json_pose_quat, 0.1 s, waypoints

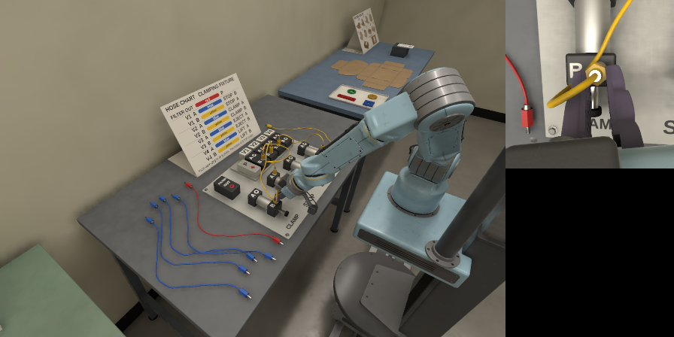R 424 313 83, 56 10 -82, 17 -98 0, 12. Base. Camera 110 875 747, 46 -61 -64, -81 -59 -1
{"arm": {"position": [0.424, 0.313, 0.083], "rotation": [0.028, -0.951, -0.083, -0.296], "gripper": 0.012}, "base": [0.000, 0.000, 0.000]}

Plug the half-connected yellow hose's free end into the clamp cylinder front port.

{"arm": {"position": [0.423, 0.312, 0.081], "rotation": [0.028, -0.952, -0.086, -0.294], "gripper": 0.000}, "base": [0.000, 0.001, 0.000]}
